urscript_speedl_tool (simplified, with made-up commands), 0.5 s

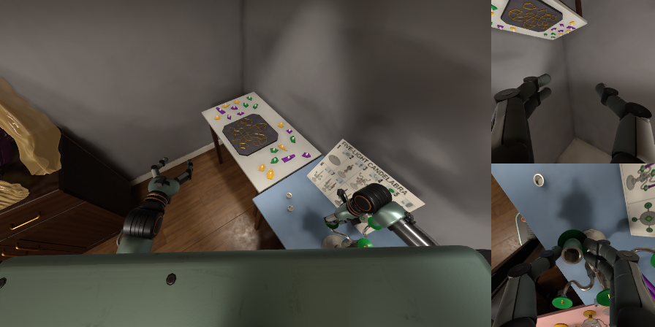R 361 686 163, 0 100 -3, 98 1 18, 32, tips 0 -25 146, 12 24 146, -12 24 147. L -252 506 325, 6 25 97, -98 -17 10, 68, tips 0 43 146, 12 -41 147, -12 -42 147. Base. Camera 1683, 0 84 54, 100 0 0

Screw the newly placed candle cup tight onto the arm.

right: speedl(in_tool([0.000, -0.002, 0.001, -0.01, 0.00, -1.96]), a=5)
right: rq_move(189)
right: set_thumb([0.000, 0.000, 0.000])
right: set_index([0.000, 0.000, 0.000])
right: set_middle([0.000, 0.000, 0.000])
left: speedl(in_tool([0.000, 0.000, 0.000, 0.00, 0.00, 0.00]), a=5)
left: rq_move(118)
left: set_thumb([0.000, 0.000, 0.000])
left: set_index([0.000, 0.000, 0.000])
left: set_middle([0.000, 0.000, 0.000])
set_base([0.000, 0.000, 0.000])
